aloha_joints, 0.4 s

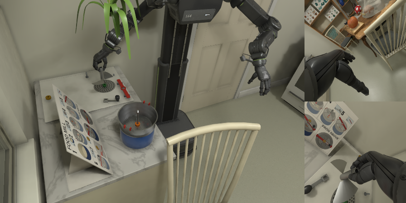R joints -51 12 53 126 13 -73 58, 110 -560 218, -1 0 -100, 7 -100 0, 12, tips 13 26 104, 20 50 105, 4 52 106, -8 34 47, -18 35 43. L joints 48 44 -66 107 28 -72 62, 533 159 256, 0 0 -100, -100 0 0, 81, tips 13 10 103, 18 -89 104, 3 -89 105, -11 -90 102, -24 -88 86. Torso joints 937. Base. Camera 1179 -667 898, -70 28 -65, 33 94 6
[0.829, 0.761, -1.160, 1.870, 0.480, -1.251, 1.081, 1.00, 0.013, 0.010, 0.103, 0.018, -0.089, 0.104, 0.003, -0.089, 0.105, -0.011, -0.090, 0.102, -0.024, -0.088, 0.086, -0.887, 0.203, 0.926, 2.194, 0.231, -1.276, 1.013, 0.15, 0.013, 0.026, 0.104, 0.020, 0.050, 0.105, 0.004, 0.052, 0.106, -0.008, 0.034, 0.047, -0.018, 0.035, 0.043, 0.937, 0.000, 0.000, 0.000]

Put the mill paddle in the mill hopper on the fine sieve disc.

[0.828, 0.761, -1.160, 1.869, 0.480, -1.250, 1.081, 1.00, 0.013, 0.010, 0.103, 0.018, -0.089, 0.104, 0.003, -0.089, 0.105, -0.011, -0.090, 0.102, -0.024, -0.088, 0.086, -0.825, 0.404, 0.794, 2.264, 0.300, -1.317, 0.915, 0.01, 0.015, 0.048, 0.096, 0.018, 0.041, 0.102, 0.005, 0.039, 0.100, -0.009, 0.035, 0.047, -0.018, 0.035, 0.042, 0.937, 0.000, 0.000, 0.000]
